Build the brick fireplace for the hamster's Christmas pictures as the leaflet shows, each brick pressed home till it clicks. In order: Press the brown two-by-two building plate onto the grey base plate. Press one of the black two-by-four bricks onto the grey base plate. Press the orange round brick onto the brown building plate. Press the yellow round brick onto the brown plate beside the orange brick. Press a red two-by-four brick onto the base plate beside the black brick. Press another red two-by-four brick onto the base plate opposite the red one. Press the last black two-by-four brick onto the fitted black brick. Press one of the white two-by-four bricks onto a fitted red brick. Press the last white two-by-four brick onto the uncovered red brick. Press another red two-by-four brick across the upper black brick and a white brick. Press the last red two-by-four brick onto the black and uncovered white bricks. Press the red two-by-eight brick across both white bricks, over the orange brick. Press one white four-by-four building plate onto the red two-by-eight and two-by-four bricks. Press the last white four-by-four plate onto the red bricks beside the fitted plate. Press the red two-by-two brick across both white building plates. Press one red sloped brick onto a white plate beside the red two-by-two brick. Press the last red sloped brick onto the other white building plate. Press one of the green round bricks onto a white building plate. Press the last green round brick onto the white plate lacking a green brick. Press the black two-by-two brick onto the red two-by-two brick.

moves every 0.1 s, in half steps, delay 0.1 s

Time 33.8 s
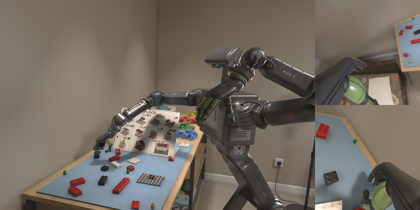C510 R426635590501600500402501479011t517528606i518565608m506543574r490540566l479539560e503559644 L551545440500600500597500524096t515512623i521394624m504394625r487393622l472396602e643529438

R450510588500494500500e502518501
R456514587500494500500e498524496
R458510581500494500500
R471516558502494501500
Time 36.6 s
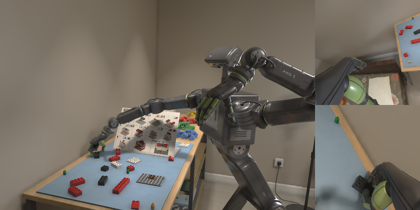C510 R411646614500600500404500472007t517531607i518563608m506543574r490540566l479539560e503570639 L551545440500600500597500524096t515512623i521394624m504394625r487393622l472396602e643529438

Rt501504497i501495497m500500497r500500497l500500497
Rt500503499i500497499m500500497l501500497
Rt500501500i500498500m500500497r500500497
Rm500500497r500500497l500501498
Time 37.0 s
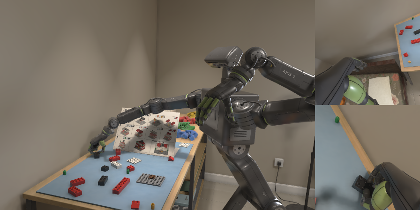C510 R412646614500600500404500472007t518531606i518563607m506543572r490540563l479539557e503570639 L551545440500600500597500524096t515512623i521394624m504394625r487393622l472396602e643529438

Rm500500497
Rt500501499m500501498r500501498
R502496501
R503482500
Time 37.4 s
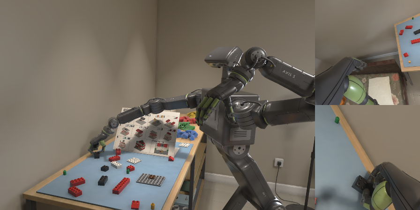C510 R411646614500600500404500472007t518531606i518562608m506543568r490540561l479540555e503570639 L551545440500600500597500524096t515512623i521394624m504394625r487393622l472396602e643529438

R502464497
R509446484
R518436466
R527438448e499450517
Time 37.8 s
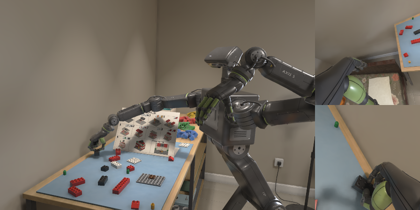C510 R412641614500600500404500472008t518531606i518563608m506544568r490541560l479540555e503566642 L551545440500600500597500524096t515512623i521394624m504394625r487393622l472396602e643529438

R533444434i500498498l500500499
R535450431t500502499i500497498m500500499r500501499
R535450428i501496498m500500498r499501498l500501498
R535452431t500503498m500500497
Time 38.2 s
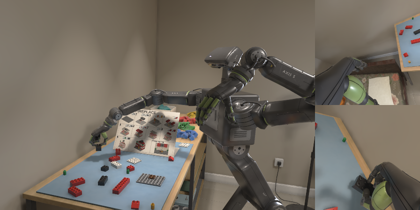C510 R418628599499600500404499472008t518531606i518563608m506544568r490541560l478540555e504556645 L551545440500600500597500524096t515512623i521394624m504394625r487393622l472396602e643530438

R531456436t500504498i501495498m500500497r500501498l501501498
R526466449r500501498l500501498e493476487
R520474465m500501498r500501498e494484491
R512486481t500502499i500496499m500501500e498494496
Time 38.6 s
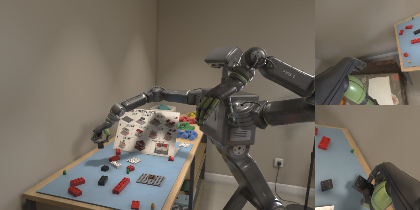C510 R425619586500600500404500472008t518531606i518563608m506544564r490542557l478541552e503551644 L551545440500600500597500524096t515512623i521394624m504394625r487393622l472396602e643529438

Ri500497499m500500502r500499501l501499501e498496496
R502498501r500499502l501499502
Rm500499503r500499503
Rl500499502 B499499500
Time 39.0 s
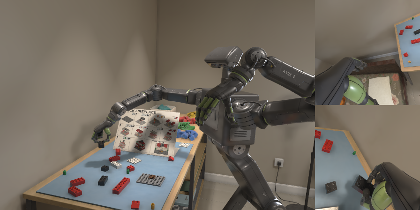C510 R426617583500600500404500472008t518531606i518562608m506545565r490542558l479541553e502550643 L551545440500600500597500524096t515512623i521394624m504394625r487393622l472396602e643529438

B494495500
B486486500
B476476500
B467467500
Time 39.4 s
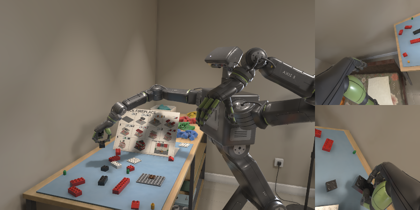C510 R428617585500600500404500472007t518531606i518563608m506544567r490541560l478540554e505550646 L552546442501600501597499524096t515512623i521394624m504394625r487393622l472396602e645529441

B460461500
B457458500
B457457499
B460460499
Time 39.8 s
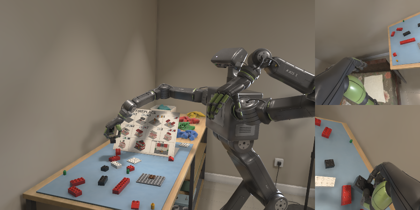C510 R441617607500600500404500472007t518531606i518563608m506544567r490541560l478540554e517550667 L566545464500600500597500524096t515512623i521394624m504394625r487393622l472396602e658529461

B465466500
B473473500
B483483500
B492492500
